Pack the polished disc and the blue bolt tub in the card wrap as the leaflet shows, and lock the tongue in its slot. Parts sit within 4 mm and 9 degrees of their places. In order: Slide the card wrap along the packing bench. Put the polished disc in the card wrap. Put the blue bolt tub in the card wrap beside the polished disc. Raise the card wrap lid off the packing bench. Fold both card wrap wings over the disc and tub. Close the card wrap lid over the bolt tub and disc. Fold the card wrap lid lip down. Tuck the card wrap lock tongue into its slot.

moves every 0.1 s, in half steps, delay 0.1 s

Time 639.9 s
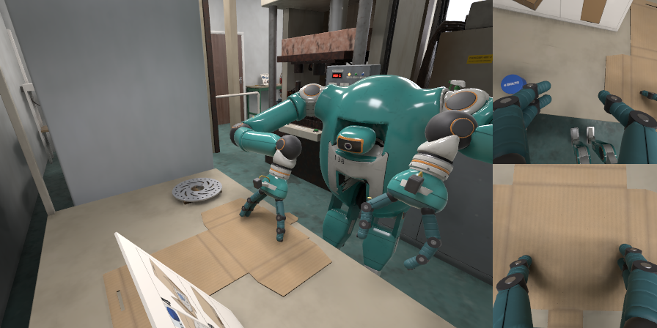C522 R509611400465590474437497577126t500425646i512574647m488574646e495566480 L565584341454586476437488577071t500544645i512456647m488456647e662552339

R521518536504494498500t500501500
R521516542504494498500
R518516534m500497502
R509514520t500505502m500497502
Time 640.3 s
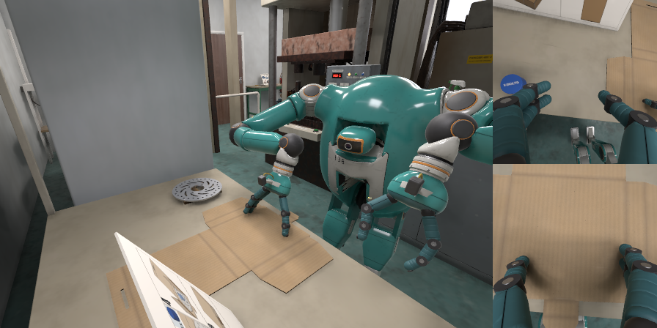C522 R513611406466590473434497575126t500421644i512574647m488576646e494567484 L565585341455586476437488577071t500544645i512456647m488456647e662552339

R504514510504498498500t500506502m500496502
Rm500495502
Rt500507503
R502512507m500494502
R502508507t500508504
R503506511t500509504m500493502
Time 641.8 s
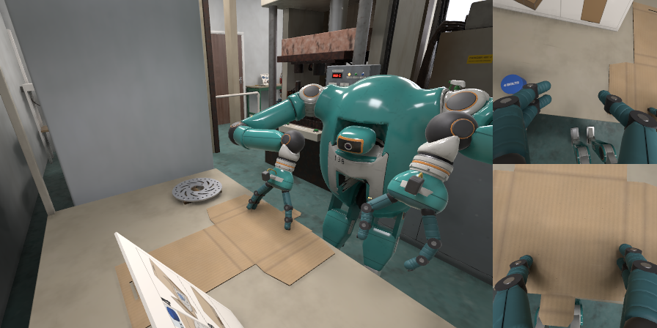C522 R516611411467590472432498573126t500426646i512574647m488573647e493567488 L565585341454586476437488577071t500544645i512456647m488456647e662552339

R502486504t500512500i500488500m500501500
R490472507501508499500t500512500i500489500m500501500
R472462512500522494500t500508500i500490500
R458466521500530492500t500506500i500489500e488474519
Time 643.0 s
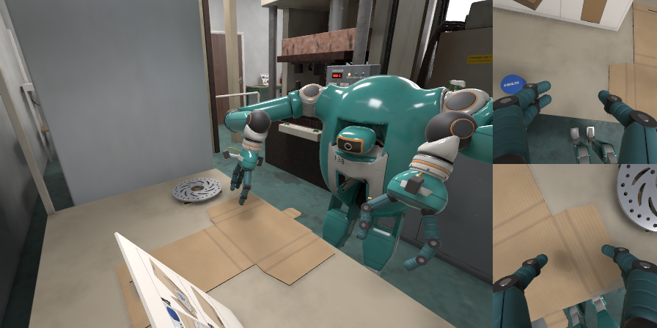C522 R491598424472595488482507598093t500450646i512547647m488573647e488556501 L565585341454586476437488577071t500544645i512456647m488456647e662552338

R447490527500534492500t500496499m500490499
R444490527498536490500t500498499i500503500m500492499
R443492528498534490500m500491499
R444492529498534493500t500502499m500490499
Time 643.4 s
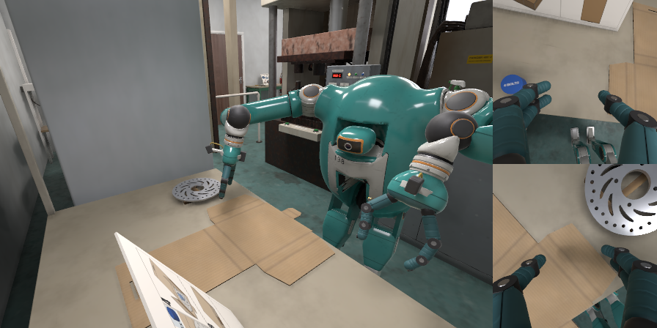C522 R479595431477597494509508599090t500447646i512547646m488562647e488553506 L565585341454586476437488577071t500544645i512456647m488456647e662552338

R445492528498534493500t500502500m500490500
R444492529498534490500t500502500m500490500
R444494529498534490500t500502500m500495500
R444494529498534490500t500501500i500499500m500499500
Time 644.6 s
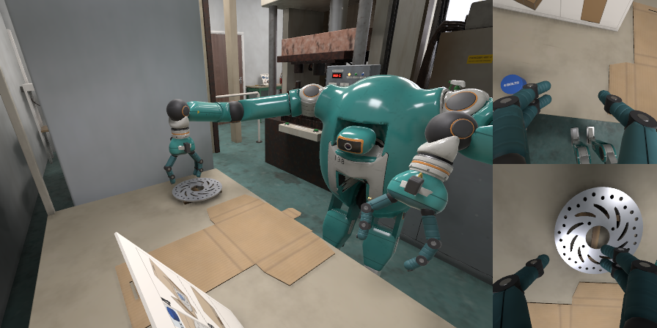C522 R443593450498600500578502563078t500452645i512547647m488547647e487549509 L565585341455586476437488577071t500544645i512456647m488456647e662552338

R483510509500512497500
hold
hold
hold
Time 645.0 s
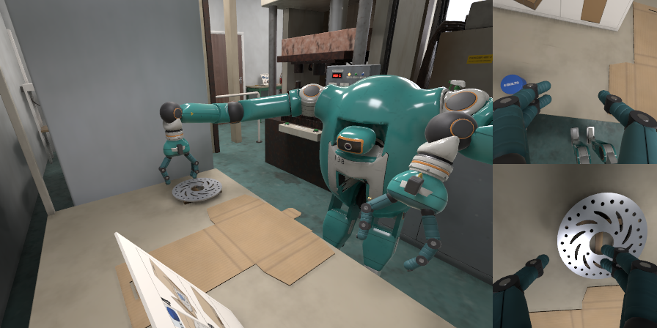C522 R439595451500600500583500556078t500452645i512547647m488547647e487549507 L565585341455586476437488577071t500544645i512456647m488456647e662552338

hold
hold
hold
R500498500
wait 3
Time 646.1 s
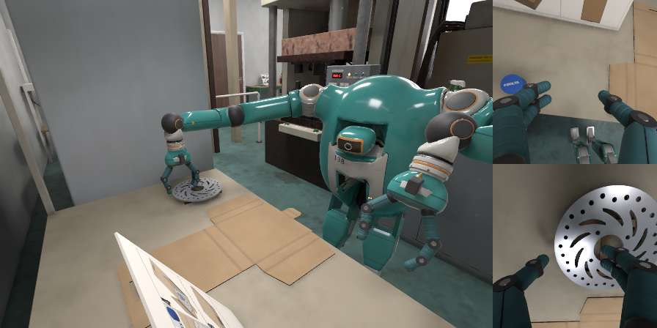C522 R440605450500600500579500561078t500452645i512547647m488547647e488552506 L565585341455586476437488577071t500544645i512456647m488456647e662552339

R500528500
R500522500
R499514499
hold
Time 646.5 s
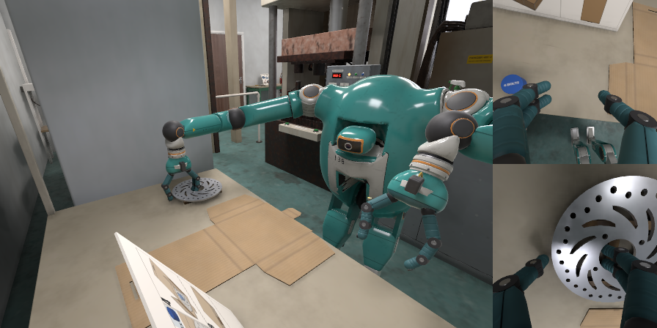C522 R439610450500600500579500561079t500452645i512547647m488549646e488555506 L565585341454586476437488577071t500544645i512456647m488456647e662552339

hold
Rm500498501
R500510500500500503500t500505500i500496500
R499506499t500512500i500488500m500499501
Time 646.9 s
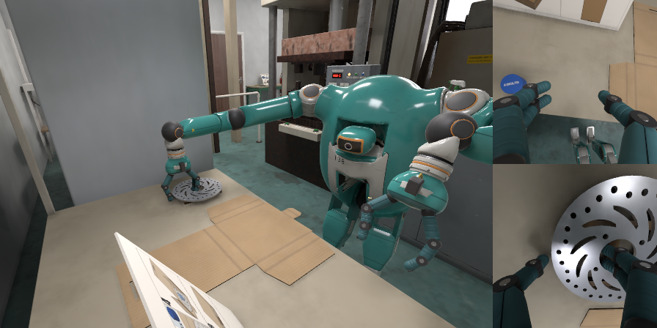C522 R439611450501600500579499561079t500452645i512547647m488549646e488555505 L565585341455586476437488577071t500544645i512456647m488456647e662552339

R496504496
Rt500505500i500501500
R496504496t500504499i500494499m500491500
R496504496t500514497i500485498m500482499
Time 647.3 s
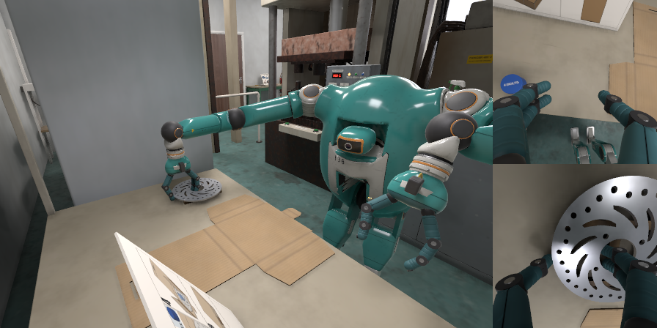C522 R439611449501600501579499562071t500460646i512545647m488550646e488555504 L565585341455586476437488577071t500544645i512456647m488456647e662552339

R496504496t500523494i500476496m500474498
R496498499496500507500t500523495
R500494500492500511500t500526494i500474497m500475498
R501492501490500510500m500477498
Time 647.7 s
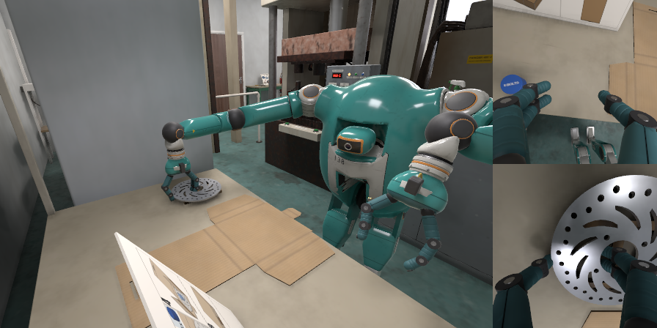C522 R438611449498600499579502562065t500462645i512542646m488545646e488556505 L565585341455586476437488577071t500544645i512456647m488456647e662552338

R501492501493500507500i500477497
R501492499m500482497
R501488499t500520495i500481496m500482497
R500482500499502501500t500513498i500486498m500488499
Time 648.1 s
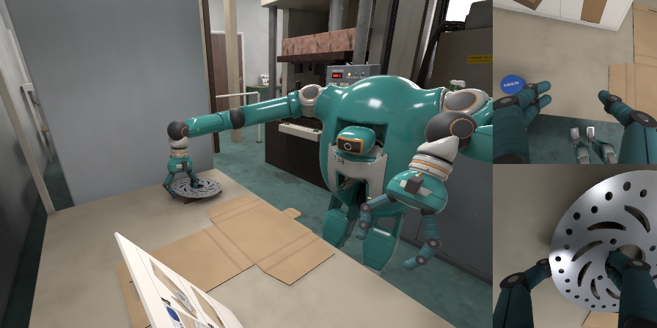C522 R439610449493600495578509562046t500471643i512534646m488536646e489556511 L564585341455586476437488577071t500544645i512456647m488456647e662552338

R501478501496502504500t500507500i500490499m500492500
R503472503493500510500t500504501i500493500m500494500
R504466504488500516500t500503500i500494499m500495499
R506456506485500519500t500503500i500495499m500497499e510494554
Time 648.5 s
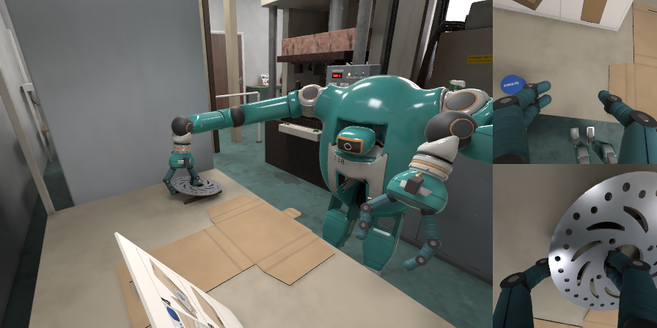C522 R439606449485598489578518561050t500469645i512535647m488537647e489555515 L564585341454586476437488577071t500544645i512456647m488456647e662552338

R509460505483500520500t500502500i500496499m500498499e511494555
R507466504481500523500t500501501m500498500
R504476504479500524500i500497500m500498500
R504482504478500526500t500501500m500498500
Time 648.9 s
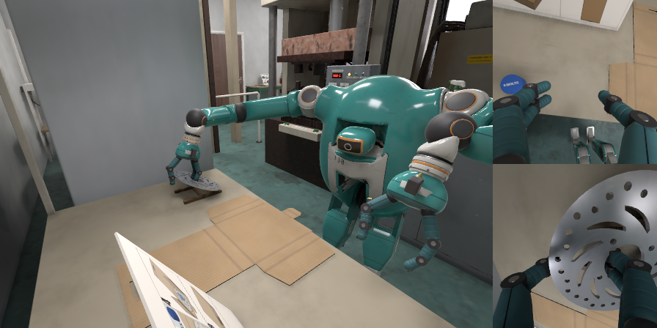C522 R439597450465590474571544555053t500467646i512536647m488538647e493552532 L565585341454586476437488577071t500544645i512456647m488456647e662552338

R504492504478498526500
R506502503479498527500t500502499
R506508503481500526500t500506499i500493500m500496500
R503510500486500517500t500510498i500491499m500493499
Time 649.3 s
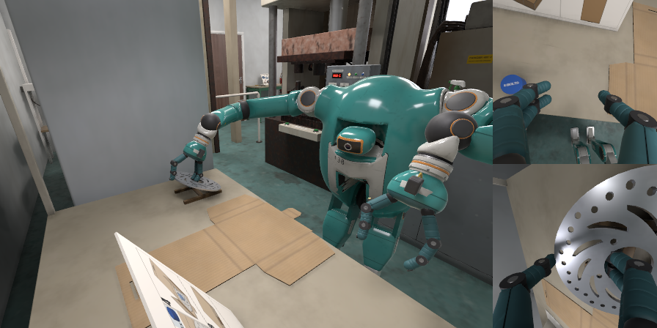C522 R440597450450577461561563548056t500465646i512537647m488539647e496552541 L565585341455586476437488577071t500544645i512456647m488456647e662552338

R501508499493500507500t500513497i500487498m500489499
R500504497t500506498i500490498m500491499
R499504499500500500500t500491501i500500499m500497500
Ri500502500
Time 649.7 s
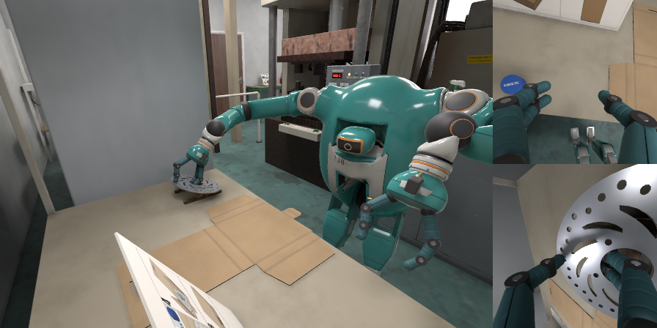C522 R440599450445572457557569544039t500476643i512531646m488534646e499554544 L565585341455586476437488577071t500544645i512456647m488456647e662552338

Ri500502501
Rm500498500
R500500500500500500500i500498500m500496500
hold
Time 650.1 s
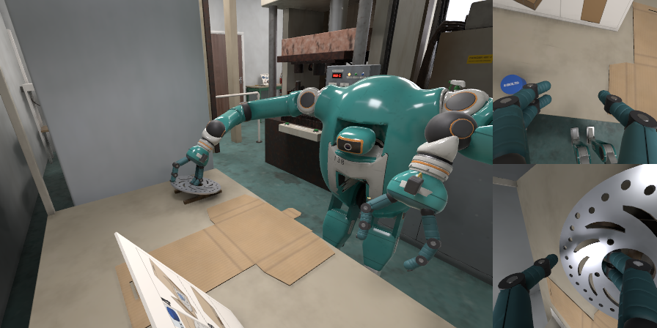C522 R439600450445572457557570544054t500466645i512537647m488537647e499555544 L564585341455586476437488577071t500544645i512456647m488456647e662552338

Rm500494500
Ri500496499
Rm500493499
R503496500i500495498m500493499
R504492501i500495499m500492499
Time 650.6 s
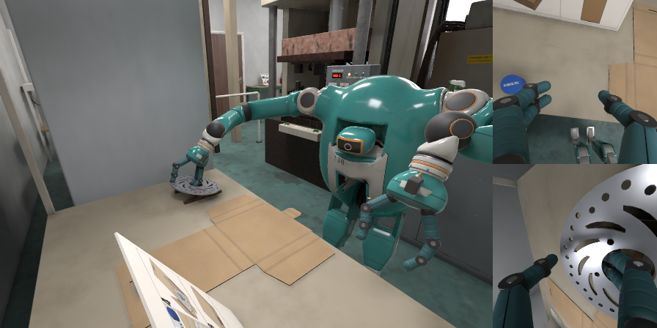C522 R439600450445571457556570544054t500465645i512536647m488536647e499555544 L564585341455586476437488577071t500544645i512456647m488456647e662553338

R506488503501500499500
R506490503503500497500i500496499
Rm500493499
hold
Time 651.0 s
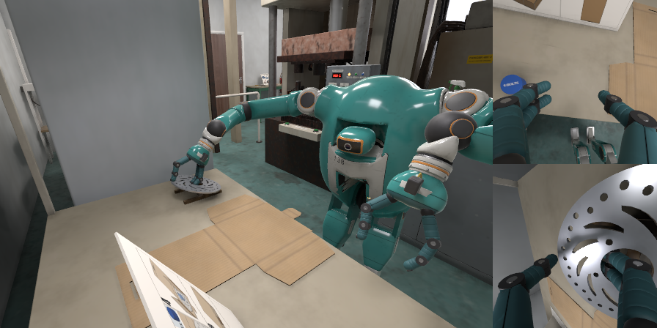C522 R440599450445572457557570544052t500465645i512534646m488534647e499554545 L564585341455586476437488577071t500544645i512456647m488456647e662552338

Ri500497500
Rt500501500i500498500m500495499
R504496501t500510500i500500501m500499500
R506496503t500504500i500497500m500496500
R507496504t500511497i500490498m500489498
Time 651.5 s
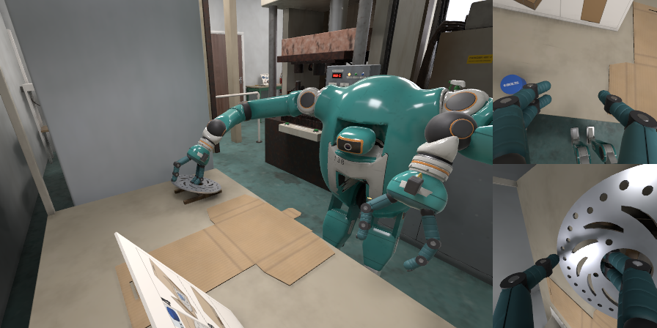C522 R440599450445572457557569544047t500470645i512535647m488535647e499554545 L564585341455586476437488577071t500544645i512456647m488456647e662553338

R504494504t500517494i500482496m500481496
R504492504t500520493i500480495m500479495
R504490501503500497500t500514495
R504484501t500514496i500481495m500481495
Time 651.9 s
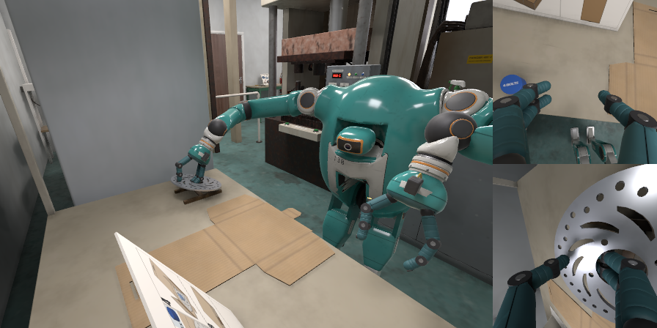C522 R441599451445572457557569544021t500486640i512524645m488523645e499553546 L564585341455586476437488577071t500544645i512456647m488456647e662553338

R504478501t500507499i500486497m500485497
R508476500t500500502i500492499m500491499
R515474493501502496500t500494503i500498500m500498500
R522470483t500492504i500501501m500501500
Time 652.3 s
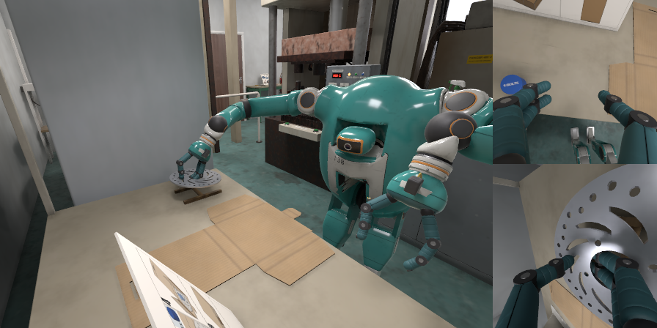C522 R442595451446573458557569545011t500490640i512518645m488518645e499551546 L564585341455586476437488577071t500544645i512456647m488456647e662552338

R531466471503504497500t500491504i500501501m500501500
R544468459503504497500t500493503i500501500m500501500
R555472448503506497500t500494501
R564478442503506497500t500495501i500498499
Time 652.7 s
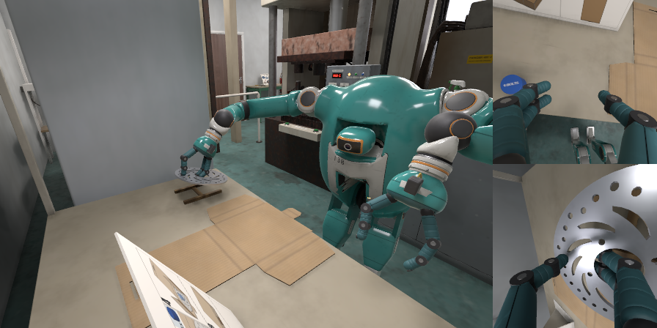C522 R452589442445573460560568543029t500480644i512526647m488526647e495554538 L564585341455586476437488577071t500544645i512456647m488456647e662553338

R565482441501506499500i500497499m500496499
R565486441501506499500
R565488441t500501501i500495499m500494499
R565490441503504497500t500502500i500493499
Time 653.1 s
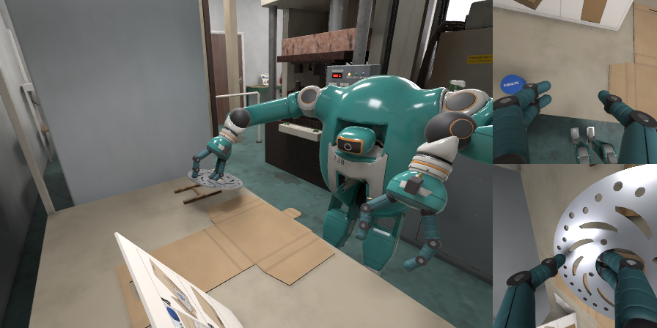C522 R464586430443573462561568541033t500477644i512527647m488527647e492559527 L564585341455586476437488577071t500544645i512456647m488456647e662553338

R565492441501506496500i500493498m500493498
R565494441500506497500t500501500i500494499
R565496441501506499500t500500499i500495499m500494499e494496414
R565498441503504497500t500499500i500496499m500495499e491468417
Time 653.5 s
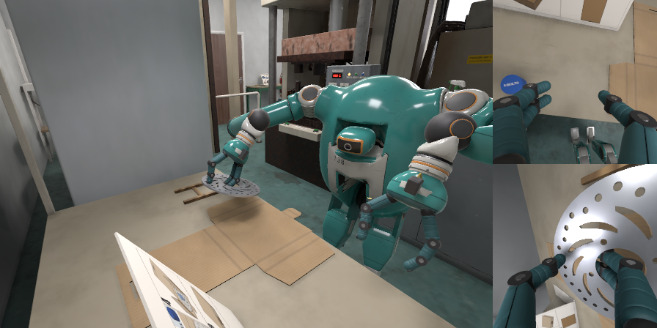C522 R478586417442573465563568538032t500478645i512527647m488527647e491565508 L564585341455586476437488577071t500544645i512456647m488456647e662553338

R564496442501504496500e493454415
R564502442501506496500t500501500i500495498e497452414
R564506442t500503500i500493498m500493498e504452412
R557508449501504499500e508454422
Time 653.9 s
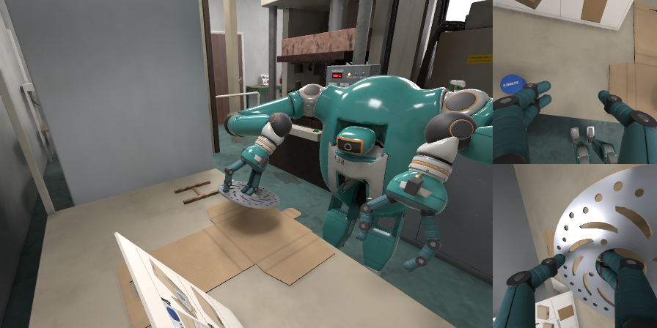C522 R491587404440574468564568535033t500477644i512527647m488527647e490557489 L564585341455586476437488577071t500544645i512456647m488456647e662553338

R546514461m500492498e511462436
R533514471501502496500m500493499e510474455
R524510481501502496500t500501500i500494499m500494499e511482469
R514502491i500495499e507490484
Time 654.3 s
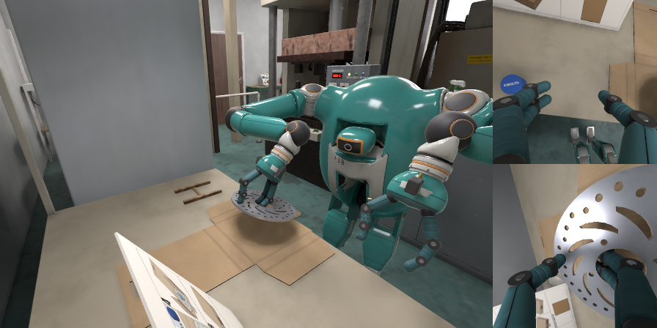C522 R500591396439573469565568534032t500478645i512527647m488527647e492550475 L565585341455586476437488577071t500544645i512456647m488456647e662553338

Rt500499500m500495499e501494496
R501498501i500496499
hold
Ri500495499
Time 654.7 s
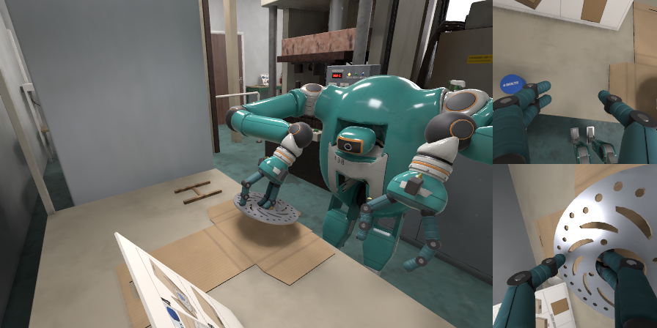C522 R501592395439574470565568534033t500477645i512527647m488527648e493549473 L564585341455586476437488577071t500544645i512456647m488456647e662553338

Rt500501500i500494499m500494499
Rt500502499m500493498
R501494501
Rt500502500
Ri500493498
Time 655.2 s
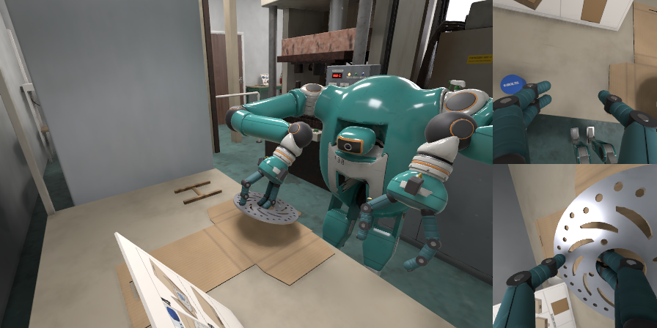C522 R501592395440574470565568534033t500477644i512527647m488527647e493549473 L564585341455586476437488577071t500544645i512456647m488456647e662553338

Rt500504500i500492498m500492498
Rt500503499i500493498
R500500500500500500500t500502499m500493498
R500506500t500497500i500499499m500498499e499492499
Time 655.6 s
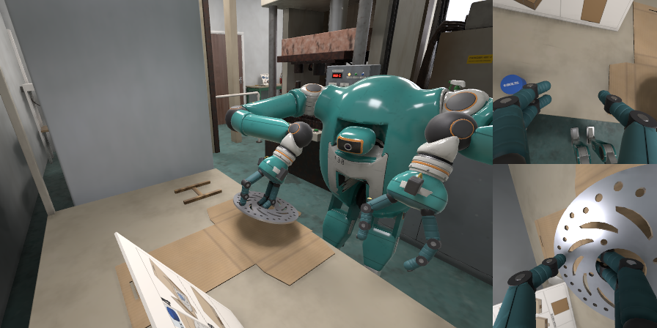C522 R501591395439573469565568534032t500478645i512527647m488527647e493549473 L565585341455586476437488577071t500544645i512456647m488456647e662553338

R501510501t500489501i500506500m500506500e499486499
R500508500t500485501i500509499m500509499e500486500
R500510500t500486501i500507499m500507499e499490501
R499508501t500490501i500503499m500503499e499496501
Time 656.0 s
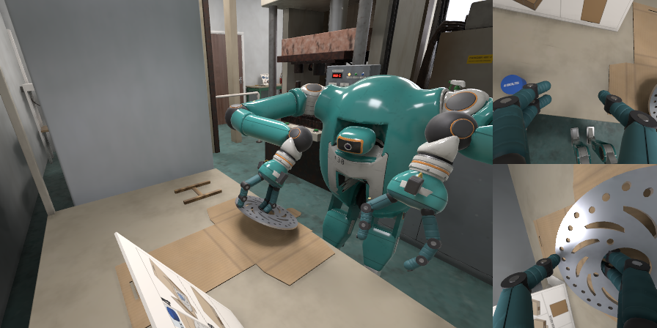C522 R501595395439573469564569533058t500464645i512539647m488539647e493547473 L565585341454586476437488577071t500544645i512456647m488456647e662552338

R499504501t500494500m500499499e499500501
R499496501t500499500i500497499m500497499e499496501
R500492500t500502500
R501482501503500494500t500503500i500495500m500495500
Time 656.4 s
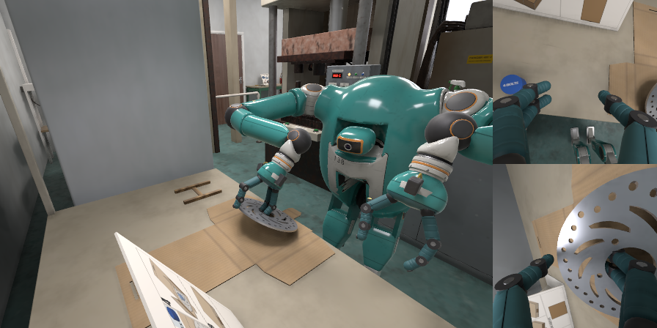C522 R500596395439573469565568533064t500460646i512541646m488540646e492547473 L564585341455586476437488577071t500544645i512456647m488456647e662553338

R501476501505500489500i500494500
R500478500510502481500i500493500m500494500
R499488499512502476500i500493500m500494500
R494502497515500473500m500494500
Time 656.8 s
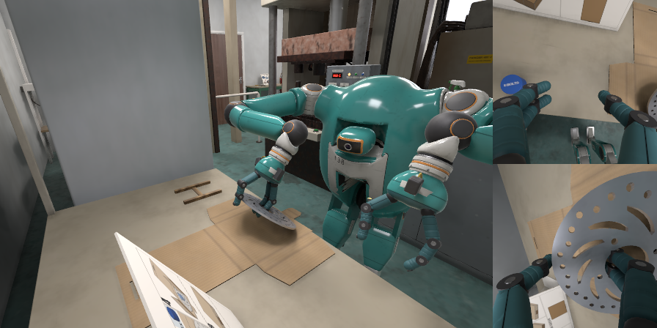C522 R500592395446580473571560536060t500462646i512539647m488539647e492545473 L565585341455586476437488577071t500544645i512456647m488456647e662553338

R491516497515500470500i500494499
R490528496515500467500m500495499
R489534495516500466500i500495499
R490538496518500467500
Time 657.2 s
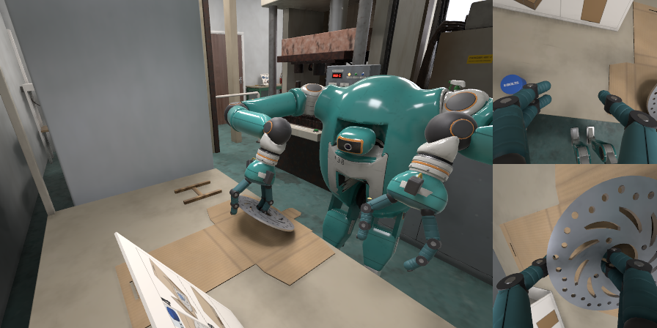C522 R499598394466592483583538542057t500462646i512536646m488536647e492545474 L565585341455586476437488577071t500544645i512456647m488456647e662553338

R494536497516500469500t500501500
R497532497515500470500i500497500m500498500
R499526499514500471500t500502500
R499518501512500476500t500503500
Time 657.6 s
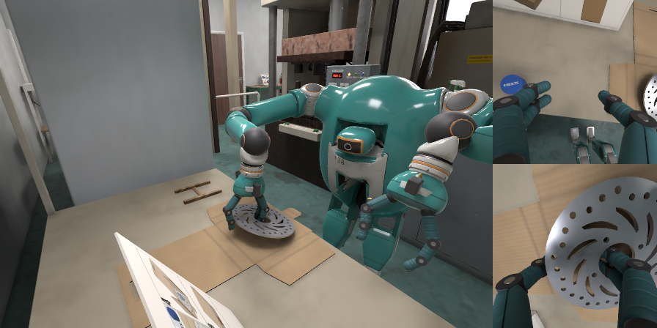C522 R498606393489599494589513545058t500461646i512535647m488535647e494549471 L565585341455586476437488577071t500544645i512456647m488456647e662553338

R499508501510500484500i500498499
R500502500504500493500t500504500m500498500
Rm500498499
Rt500505499
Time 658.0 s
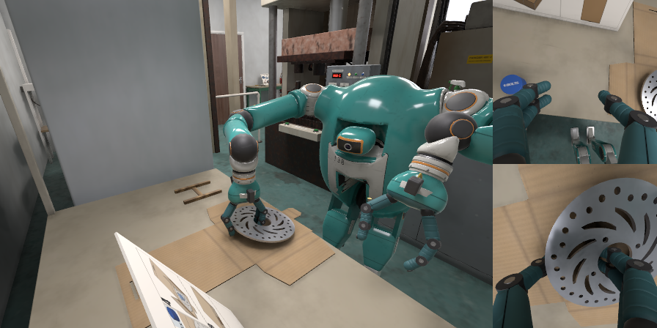C522 R498609393499600499589501545059t500460646i512536647m488536647e495551468 L564585341455586476437488577071t500544645i512456647m488456647e662553338

R501494501t500503499
R501496501500498500500t500504499m500496499
R501500499501490499500t500506499i500494499m500494499
R501504496501486499500t500507499
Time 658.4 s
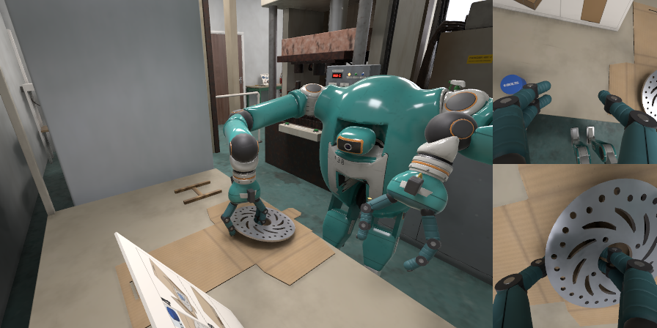C522 R498609394499600499589502546058t500461645i512537647m488536646e495551468 L565585341455586476437488577071t500544645i512456647m488456647e662553338

hold
R500498500t500505500
Ri500495500m500496500
Rt500504500
Ri500496500m500497500
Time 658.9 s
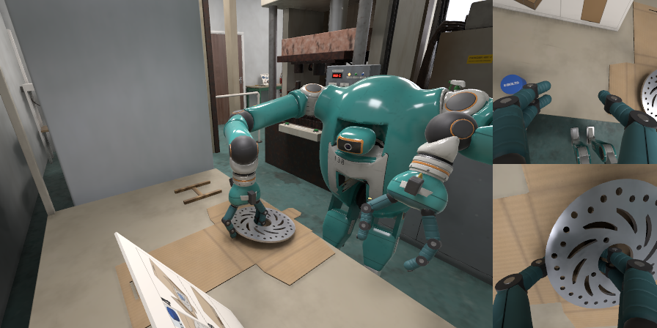C522 R498610393499600500586501551058t500461645i512537647m488535646e496552468 L565585341455586476437488577071t500544645i512456647m488456647e662553338

hold
R500494500
hold
R500494500
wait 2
R499496501
R496496502
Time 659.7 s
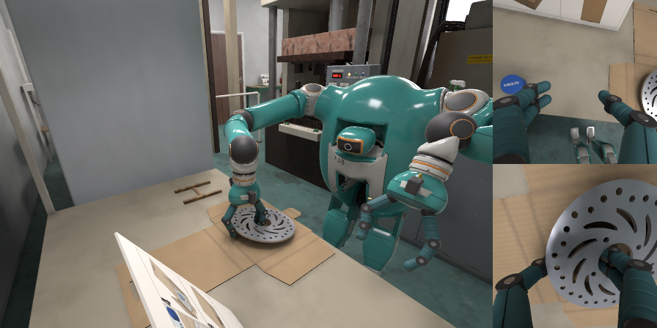C522 R498610393499600500586501551058t500461645i512537647m488536647e495552468 L565585341455586476437488577071t500544645i512456647m488456647e662553338

hold
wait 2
Rt500502500i500497500m500498500
Rt500499500i500499500m500499500
Rt500498500i500501500m500501500
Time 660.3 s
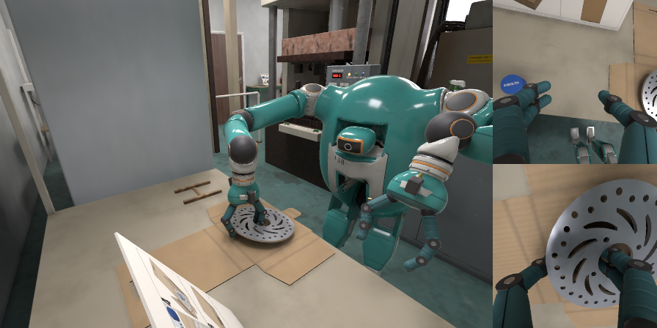C522 R497610393499600500586501551059t500461645i512537647m488536647e495551468 L565585341455586476437488577071t500544645i512456647m488456647e662553338

Rt500498500i500503500m500503500
Rt500497500i500504500m500504500
Rt500494500i500506499m500507499
Ri500505499m500506499
